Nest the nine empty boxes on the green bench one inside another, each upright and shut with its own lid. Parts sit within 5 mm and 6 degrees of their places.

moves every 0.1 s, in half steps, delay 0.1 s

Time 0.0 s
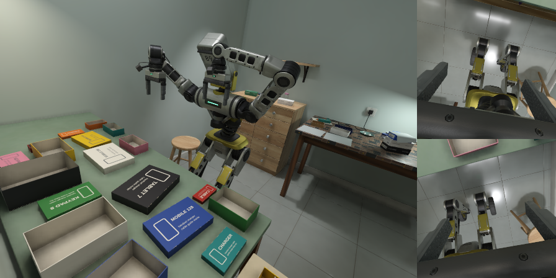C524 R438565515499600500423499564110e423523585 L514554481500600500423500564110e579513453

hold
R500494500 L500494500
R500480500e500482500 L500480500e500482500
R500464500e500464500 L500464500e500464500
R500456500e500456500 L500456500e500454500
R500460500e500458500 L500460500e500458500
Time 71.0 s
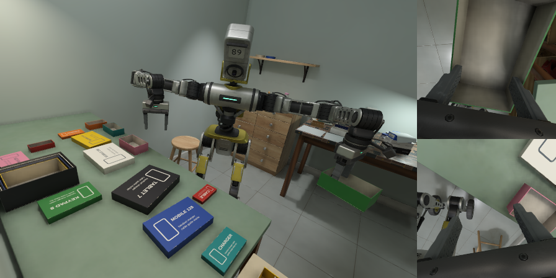C524 R447591472500600500401500490078e412547535 L619588390500600500415500448071e637547458

R500500502 B500500442
L498498500 B500500436
B500500431
R498500500 B500500427
L500500500 B500500423
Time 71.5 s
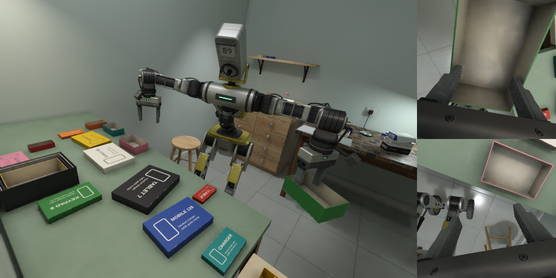C524 R433591498500600500401500514078e414547567 L579587376500600500405500470071e614547438

B500500420
R500500502500502500500 L498500500500502500500 B500500417
B500500416
B500500416
B500500416
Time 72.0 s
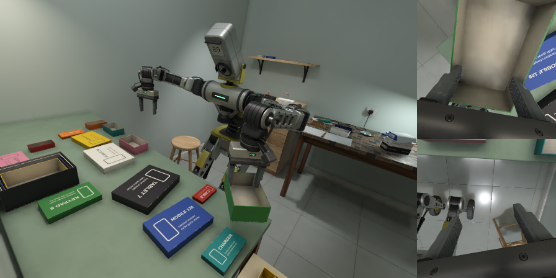C524 R424591534500600500410500544078e427547605 L526588373501600500400501501071e578547421

B500500416
B500500418
B500500421
B500500424
B500500428
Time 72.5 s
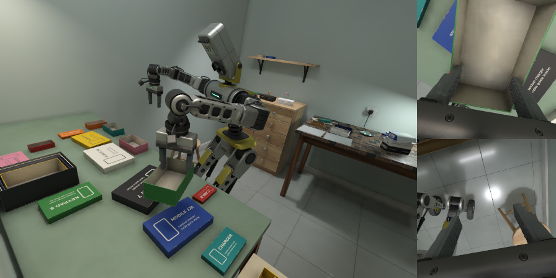C524 R426591570500600500428500569078e451547637 L476588386501600500405501531071e540547416

B500500432
B500500437
L502500498 B500500443
R500500498 B500500450
B500500457
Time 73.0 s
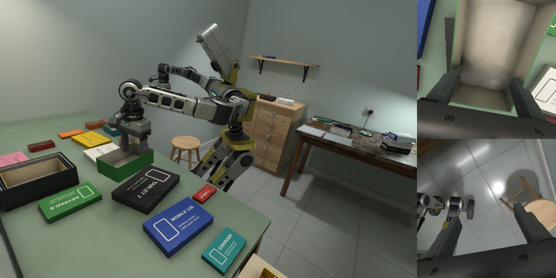C524 R435591595500600500445500584078e474547655 L442588405500600500414501551071e511547420

B500500464
B500500471
L502500500 B500500479
R500500498500498500500 L502500498500498502500 B500500487
R498500498
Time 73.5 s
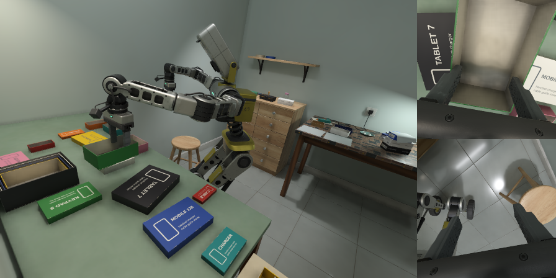C524 R441591605500600500453500588078e485547661 L429588415500600500419500559071e500547423

L502498498 B507500499
B520500500
B534500500
L494504501 B546500500
B555500500
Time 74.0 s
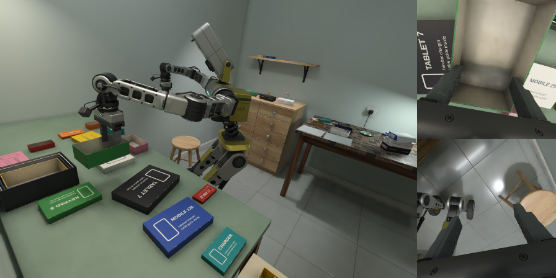C524 R428591603500600500453500588078e473547659 L417587413499600500419500559071e487547422

B561500499
B562500499
B560500500
R502500500 B555500500
B547500500
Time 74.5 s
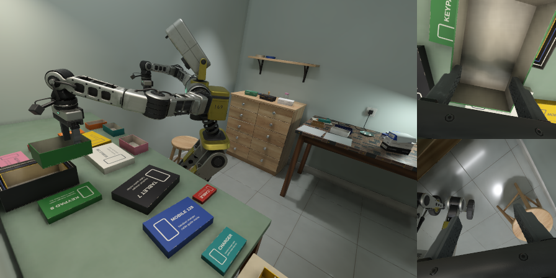C524 R396591599500600500453500588078e441547655 L385588409500600500419500559071e455547417

B536500500
B523500500
B510500500
hold
hold
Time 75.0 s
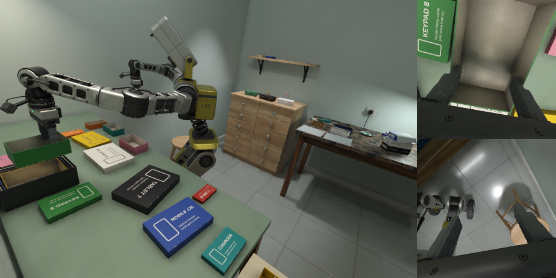C524 R385591598500600500453500588078e430547653 L374588407500600500419500559071e444547416

hold
hold
hold
hold
L487518491500502500500
L476536483500504500500
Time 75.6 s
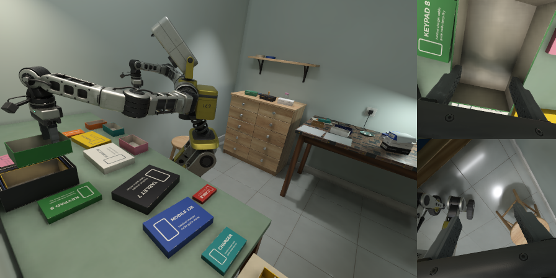C524 R386591598500600500453500588078e430547653 L373589407500600500420500560071e443547416

L469544479500504498500
L474538481
L484522488500502500500
hold
hold
